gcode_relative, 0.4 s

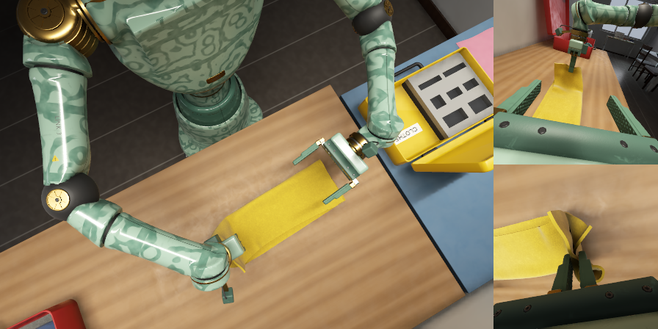R 576 -214 91, -1 11 -99, 0 -99 -11, 12. L 541 60 182, 8 -98 -20, -100 -9 0, 110. Base. Camera 545 -128 874, -17 10 -98, 51 86 -1

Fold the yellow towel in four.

T1 G91 G1 X0.0 Y11.7 Z50.6 A-0.8 B-1.4 C0.0 S6.5
